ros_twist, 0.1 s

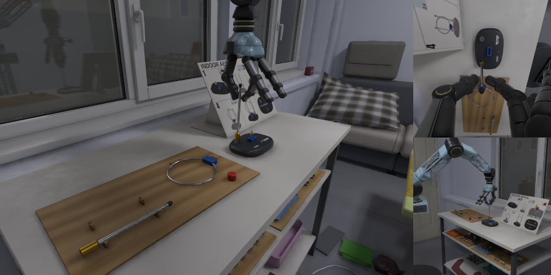R 728 -35 192, 0 -1 -100, -97 -23 0, 12, tips 0 -19 176, 30 125 157, 0 16 178, -30 119 162. Camera 152 457 352, 78 -50 -38, -54 -84 0

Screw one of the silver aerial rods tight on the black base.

twist: {linear: {x: 0.000, y: 0.000, z: 0.000}, angular: {x: 0.00, y: 0.00, z: 0.00}}
gripper: {position: 0.010}
thumb: {thumb_x: 0.000, thumb_y: 0.019, thumb_z: 0.000}
index: {index_x: 0.000, index_y: 0.000, index_z: 0.000}
middle: {middle_x: 0.000, middle_y: -0.014, middle_z: 0.000}
ring: {ring_x: 0.000, ring_y: 0.000, ring_z: 0.000}
